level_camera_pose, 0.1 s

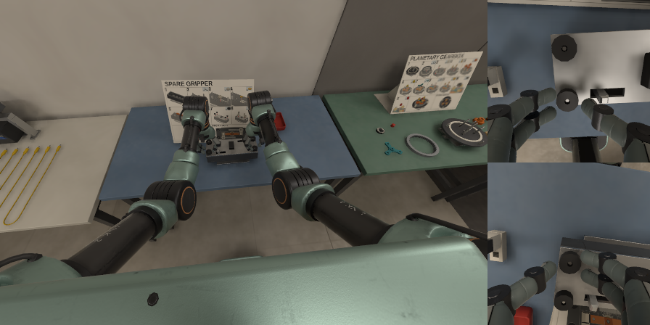R 52 624 496, 0 100 0, -96 0 -29, 26, tips 0 -22 145, 12 21 147, -12 21 146. L -156 625 473, 0 100 0, 100 0 0, 27, tips 0 23 145, 12 -22 146, -12 -21 146. Base. Camera 1530, 0 84 54, 100 0 0
R513656374500600500404500471026t500500500i500500500m500500500 L461656368500600500600500500027t500500500i500500500m500500500 B500500500

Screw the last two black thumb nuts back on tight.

R513657374500600500430500429026m500499500 L461657369500600500588500548027
